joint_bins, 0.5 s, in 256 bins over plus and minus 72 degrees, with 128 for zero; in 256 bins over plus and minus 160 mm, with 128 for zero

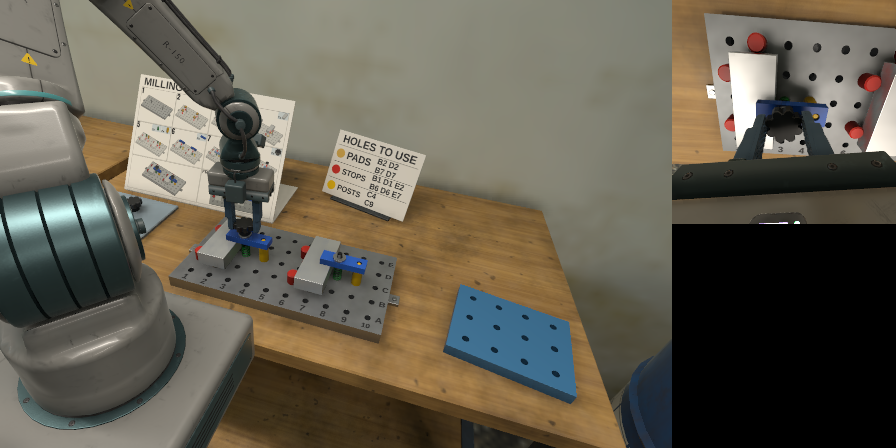R joints -50 42 -58 134 65 40 113, 414 7 106, 1 1 -100, 15 -99 -1, 40. Torso joints 592. Base. Camera -131 -283 552, 80 15 -58, 25 -96 9

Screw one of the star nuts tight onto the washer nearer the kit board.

121 139 117 128 138 140 206 59 129 128 128 128
